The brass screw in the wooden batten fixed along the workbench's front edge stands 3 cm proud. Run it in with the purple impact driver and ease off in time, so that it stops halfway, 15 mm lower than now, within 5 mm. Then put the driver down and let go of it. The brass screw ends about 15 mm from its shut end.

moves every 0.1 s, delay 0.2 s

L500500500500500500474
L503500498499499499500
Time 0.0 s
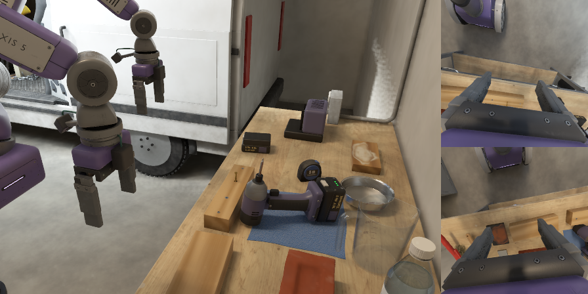C527 R450591373500600500532500595094e388496353 L448586488500600500532500595094e388484475

L509500496498498498500
L520501491496497497500
L532502486494495495500
L541502482492493493500
L547502479491492492500
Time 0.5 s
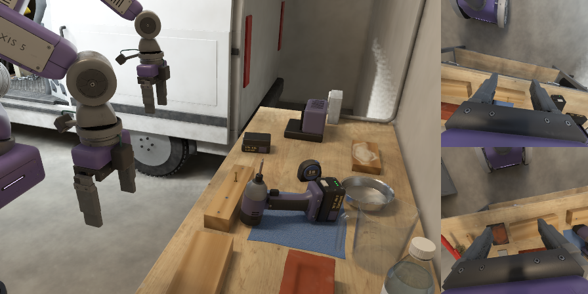C527 R450591373500600500532500595094e388496353 L456587484505600494528504596068e392486476

L549502477490491492500
L549501476489491492500
L549500475488491492500
L548499475488490492500
L547498476487490492500
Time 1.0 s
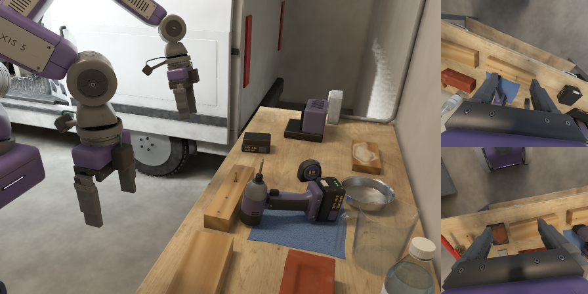C527 R450591373500600500532500595094e388496353 L482587471521595477513520597068e405495477

L545497476487490492500
L543497478487490493500
L542496478486490493500
L540496480486490493500
L537495481486490494500
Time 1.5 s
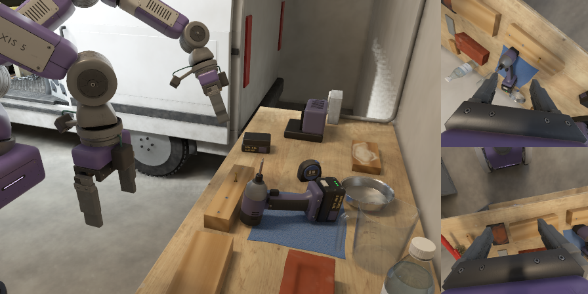C527 R450591373500600500532500595094e388496353 L506586458538584461500543590068e416506477

L536494483486490495500
L534494485486490495500
L533494487486490495500
L531494489486490496500
L528494490487491496500
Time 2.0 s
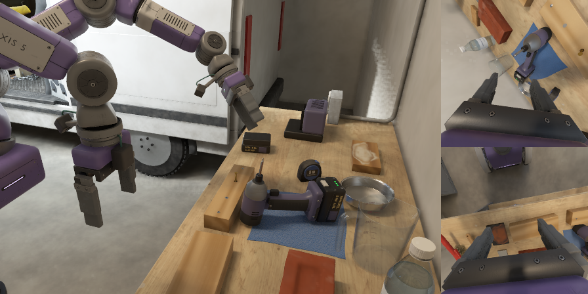C527 R450591373500600500532500595094e388496353 L525583449554567449489565575068e423517477

L526495491488492496500
L520496493490493497500
L513497496493495498500
L507497498
hold
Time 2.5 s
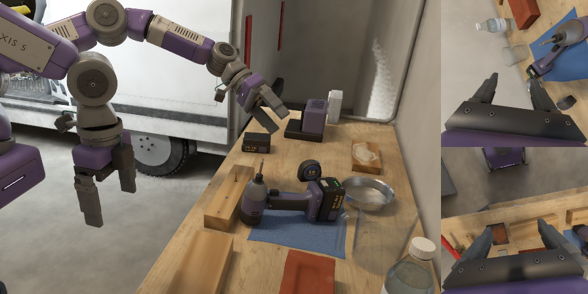C527 R450591373500600500532500595094e388496353 L537580445564554445483579558068e428526476

hold
hold
R500502500 L500502500
R500506500e500506500 L500506500499500500500e500507502
R500512500e500512500 L500512500e500513502
R500517500e500517500 L500518500500500500500e500518501
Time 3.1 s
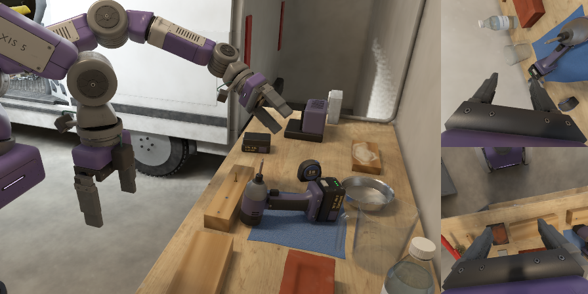C527 R450591373500600500532500595094e388496353 L538581445564553445483580558068e428528476

R500521500e500520500 L500521500e500520500
R500526500e501523500 L500526500e501524501
R500525500e501523500 L500525500e501524501
R500522500e500521500 L500523501e500522500
R500520500e499520500 L500520500e500520500
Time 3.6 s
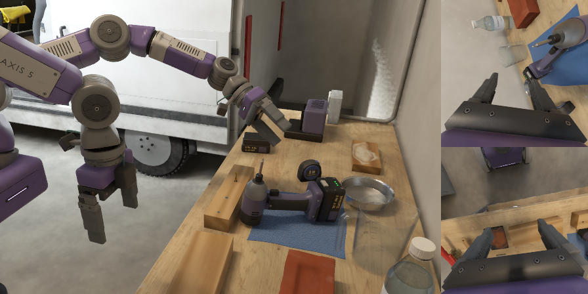C527 R450603373500600500532500595094e388508354 L538592445564553445483580557068e429540476

R500520500e500520500 L500520500e500520500
R500519500e500520500 L500519500e500519500
R500520500e500520500 L500520500e500520500
R500519500e499520500 L500519500e500520500
R500519500e500521500 L500520500e500521500
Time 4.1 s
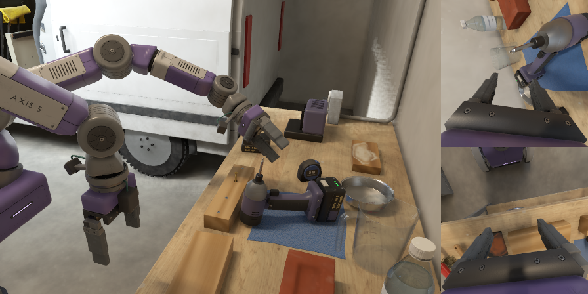C527 R450614373500600500532500595094e388519354 L538603445565553445483580557068e429550476

R500520500e500521500 L500520500e500520500
R500521500e500521500 L500521500e500520500
R500522500e500521500 L500522500e500521500
R500521500e500521500 L500522500e500521500
R500520500e500520500 L500520500e500520500
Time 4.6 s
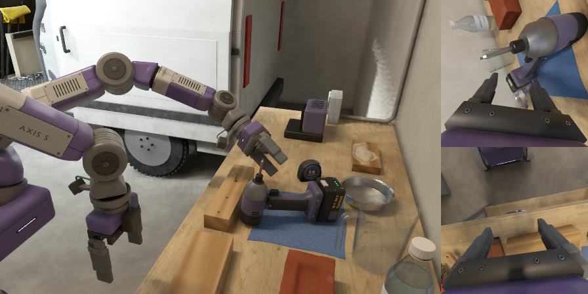C527 R450625373500600500532500595094e388530354 L538614445565553445483580557068e429562476

R500519500e500520500 L500519500e500519500
R500519500e500520500 L500519500e500520500
R500518500e499519500 L500518500e500519500
R500513500e498517500 L500513500e499516499
R500506500e498510500 L500506500e499509499
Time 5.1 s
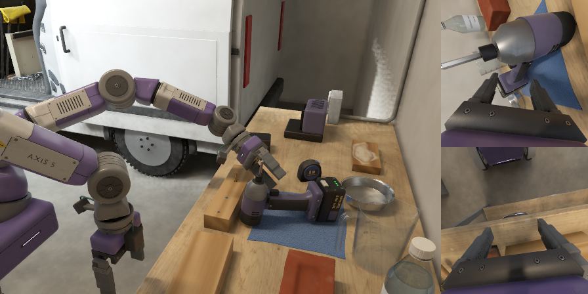C527 R450636373500600500532500595094e388541354 L538626445564553445483580557068e429573476

hold
hold
hold
R500502500
hold
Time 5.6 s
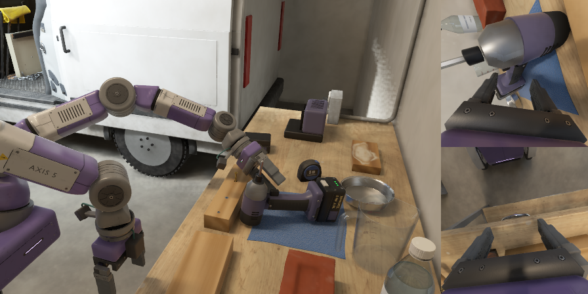C527 R450638373500600500532500595094e388543354 L538628445565553445483580557068e428575476

L502502498
L506505495
L511509490
L516513486500499500500
L517514485
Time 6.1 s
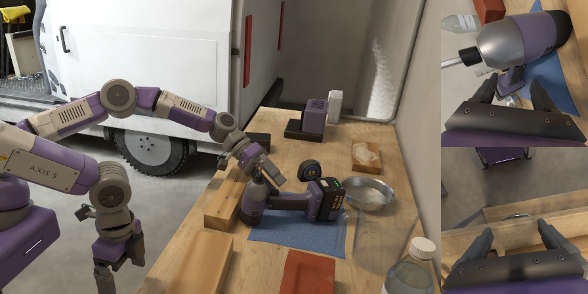C527 R450638373500600500532500595094e388543354 L540629443564553445483580557068e431578474

L516513487
L513510490
L509507493
L505504495
hold
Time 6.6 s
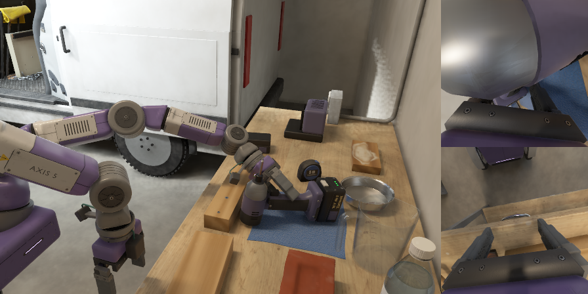C527 R450639373500600500532500595094e388543354 L547636436565553445483580557068e436590464

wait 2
L500500501500500500460
L500500500500500500460
L500500500500500500460
L500500500
hold
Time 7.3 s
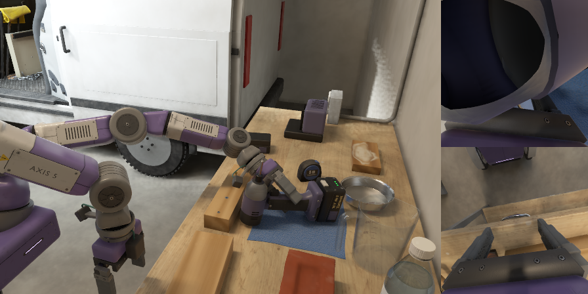C527 R450639373500600500532500595094e388543354 L548636436565553445483580557068e437591463

L500501500500500500460
L500501500500500500490
L500501500500500500490
L500498500500500500490
L500492500
L500486500
L500480501
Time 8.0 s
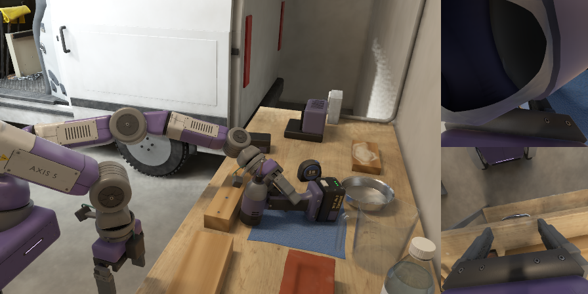C527 R450639373500600500532500595094e388543354 L548636436565553445483580557054e437591464

L500478501
hold
L499488501
hold
hold
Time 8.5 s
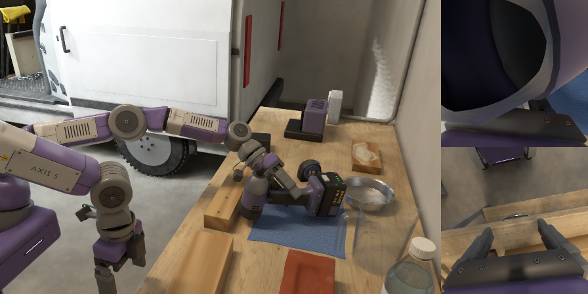C527 R450639373500600500532500595094e388543354 L548632436564554446482580558054e436588463

L498493499499498498500
L498494498499496498500
L497495497499493498500
L495495497499491499500
L494494497499491499500
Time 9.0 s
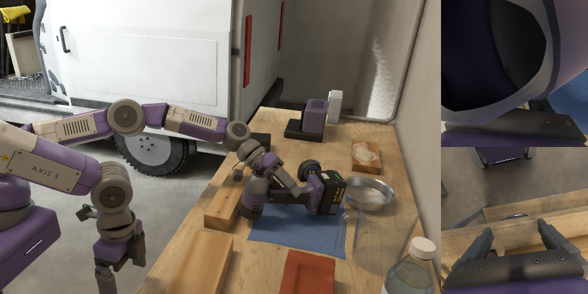C527 R450639373500600500532500595094e388543354 L548631435567553448480580556054e435582465

L494493497500491499500
L495493496499491498500
L494493496499491498500
L494494496500490499500
L495494497500490499500
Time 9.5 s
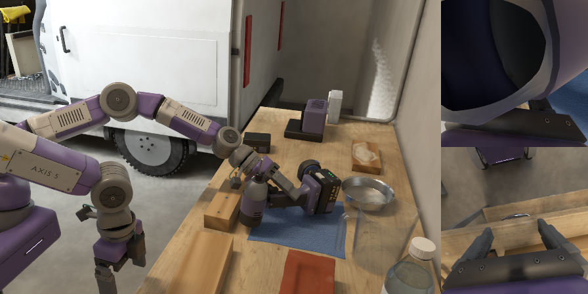C527 R450639373500600500532500595094e388543354 L546631433576552462470581550054e431572466

L495494496500491498500
L495495497499491498500
L495496496499492499500
L495498496500493499500
L497503498
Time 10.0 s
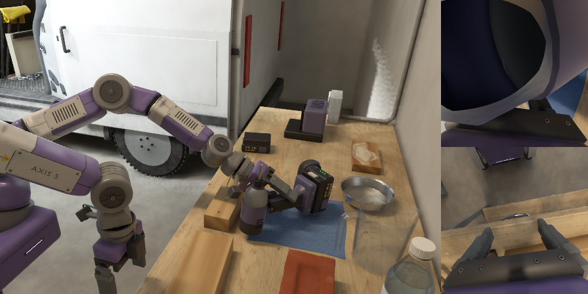C527 R450639373500600500532500595094e388543354 L544632431582552477461581543054e430567461

L498506500500499498500
L499506502
L499502500500500499500
L498498499
hold
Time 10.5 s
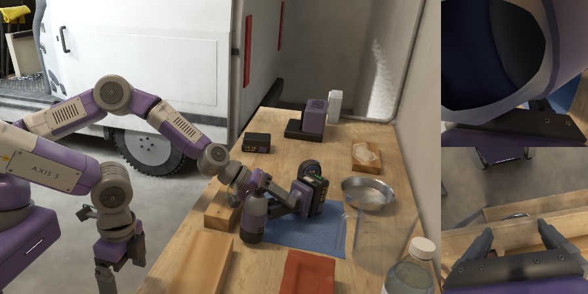C527 R450639373500600500532500595094e388543354 L543636431583552481459581541054e431569462

hold
hold
L500501500500500500514
hold
L499500500
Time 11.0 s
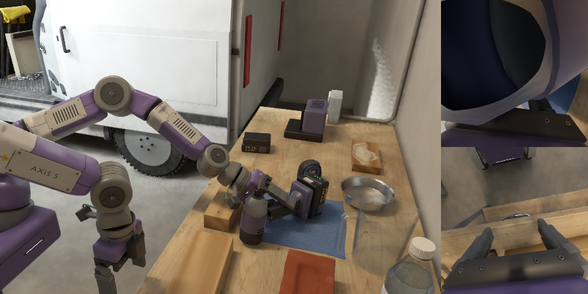C527 R450639373500600500532500595094e388543354 L543636431583552481459581542054e431569461

hold
L499504500499500501500
L499503500498501501500
L500502499498504502500
L502502499496508503500
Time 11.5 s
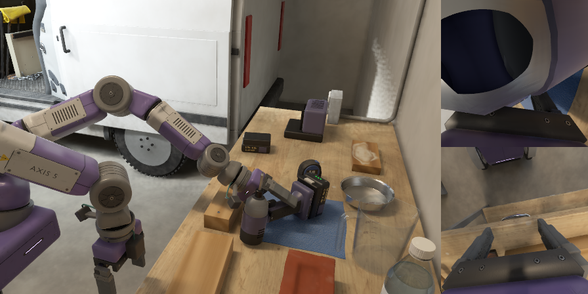C527 R450639373500600500532500595094e388543354 L543636430583552481459581541068e431569462

L503502498493510503500
L502502500492511504500
L502502500492513504500
L502500499492513504500
L502501499491513504500
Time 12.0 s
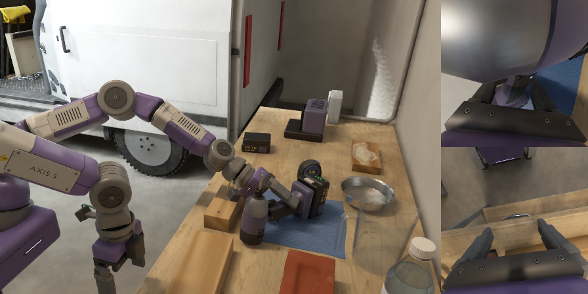C527 R450639373500600500532500595094e388543354 L544637430575554462460583539068e433576466

L502501500491512504500
L501501500492511504500
L500500499495509503500
L500500499497506502500
L500500499498503501500
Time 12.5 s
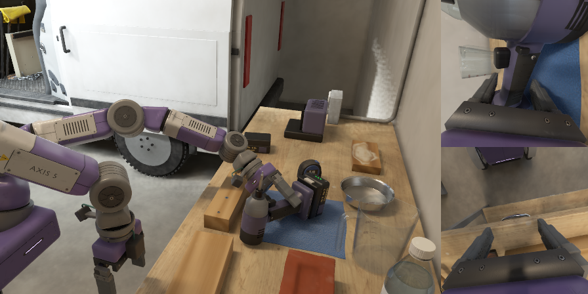C527 R450639373500600500532500595094e388543354 L545637430560551439462586535068e437591463

hold
hold
hold
L500500501500500500460
L500500501500500500460
L500500500500500500460
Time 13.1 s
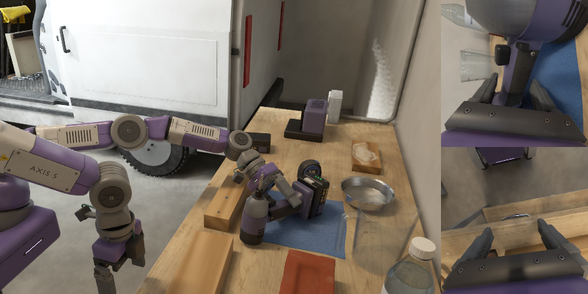C527 R450639373500600500532500595094e388543354 L545637430557551436463586535068e437595462

hold
hold
L500500500500500500460
L500501501500500500490
L500501501500500500490
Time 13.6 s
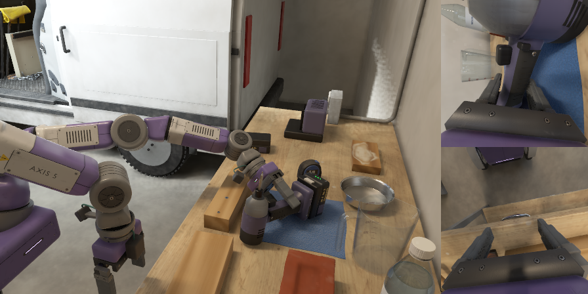C527 R450639373500600500532500595094e388543354 L545637430557550435463586534053e437595462

L500498501500500500490
L500493501
L500484501
L500474501
L500467499
L498467500
